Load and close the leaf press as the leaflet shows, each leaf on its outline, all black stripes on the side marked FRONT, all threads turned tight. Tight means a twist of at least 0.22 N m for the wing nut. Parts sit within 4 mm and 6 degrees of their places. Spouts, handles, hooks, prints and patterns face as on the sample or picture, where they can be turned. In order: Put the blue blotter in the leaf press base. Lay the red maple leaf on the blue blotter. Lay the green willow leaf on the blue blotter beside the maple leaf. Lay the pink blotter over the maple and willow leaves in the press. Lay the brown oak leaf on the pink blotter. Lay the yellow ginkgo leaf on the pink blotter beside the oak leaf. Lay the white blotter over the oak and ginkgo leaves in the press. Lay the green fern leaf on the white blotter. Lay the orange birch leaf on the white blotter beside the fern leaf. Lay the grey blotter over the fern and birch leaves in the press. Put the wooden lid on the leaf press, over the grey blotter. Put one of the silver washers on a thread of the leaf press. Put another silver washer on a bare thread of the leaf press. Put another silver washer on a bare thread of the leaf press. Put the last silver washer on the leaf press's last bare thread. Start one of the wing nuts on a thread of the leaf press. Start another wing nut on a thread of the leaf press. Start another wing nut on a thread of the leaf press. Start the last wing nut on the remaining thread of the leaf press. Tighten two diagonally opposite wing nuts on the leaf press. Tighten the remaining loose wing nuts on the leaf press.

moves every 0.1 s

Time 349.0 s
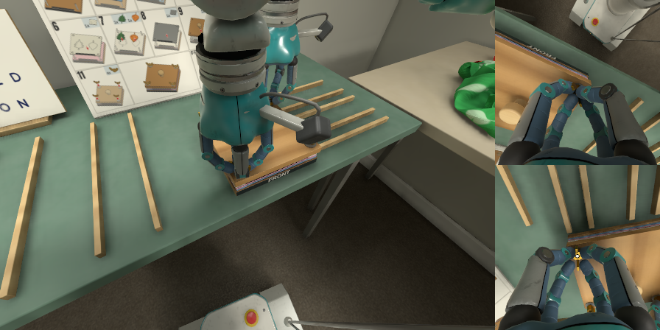C550 R508551343500600500450500413012t500487623i513500623m500513623r486500623e576503317 L496553298500600500516500401002t500507620i513500623m500492621r487500623e434464280 E480550

R500501499500515500500
R500501499500518500500t500501500i497500499m500497499r502500499
R500500499500512500500t500507498i491500497m500490497r509500497
R500499499500505500500t500502500i498500500m500498500r502500500
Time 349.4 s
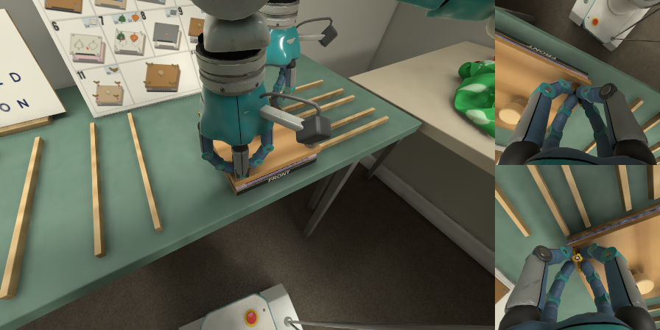C550 R509552343500600500434500425014t500486623i512500622m500514623r487500622e576505316 L496553298500600500516500401002t500507620i513500623m500492621r487500623e434464280 E480550

R500499499500503500500t500501499i499500499m500497498r501500499
R500499500500506500500t500504498i494500497m500493496r504500498
R500499500500514500500t500505497r505500497
R500498499501521500500m500492496r506500497
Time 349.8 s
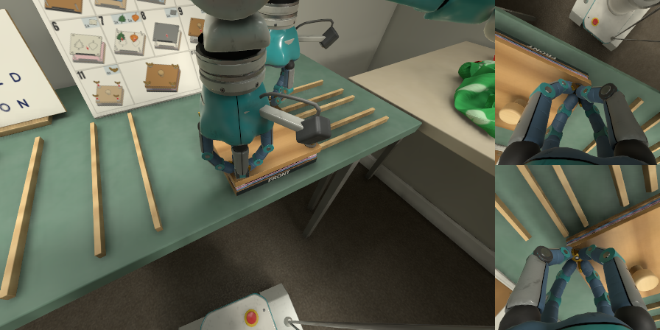C550 R509552343500600499426500433014t500486623i511500622m500513623r489500621e576506315 L496553298500600501516500401002t500507620i513500623m500492621r488500623e434464280 E480550

R500498499501524500500t500505498
R500499500500520501500
hold
R500499499500503500500
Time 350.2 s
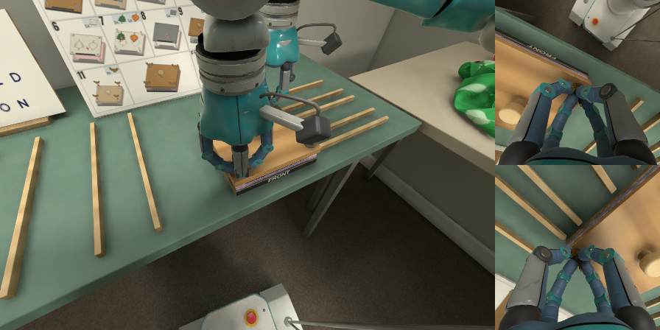C550 R509552343500600500412500453015t500485623i511500622m500514623r491500620e575508314 L496553298500600501516500401002t500507620i513500623m500492621r488500623e434464280 E480550

hold
hold
Ri496500498m500492497r502500500 Lt500496498i484500491m500510494r515500492
Rt500501498i501500499m500498498r497500501 Lt500503500i492500495m500502498r507500496
Rt500497500i507500501m500504500r491500502 Lt500510502i503500499m500492501r497500499
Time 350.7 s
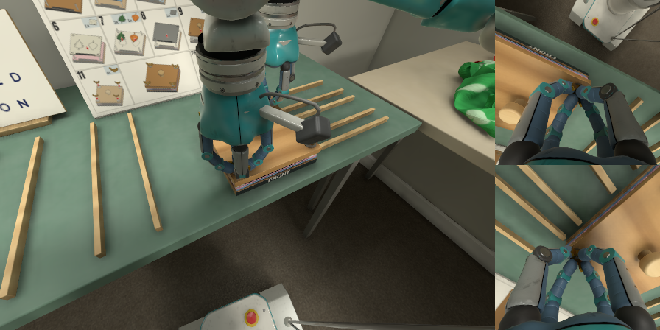C550 R509552343500600500412500453016t500485623i511500621m500514623r490500621e575507314 L496553298500600500516500401002t500507619i514500623m500492621r487500623e434464280 E480550

Rt500495500i509500502m500506500r489500503 Lt500513503i507500500m500488502r492500500
Rt500495501i510500502m500507501r489500503 Lt500514504i507500500m500487503r492500500
R500498500t500495501i506500501m500507501r494500501 Lt500507502i507500501m500492502r492500501
Rt500496500i503500500m500505500r498500500 Lt500502501i505500501
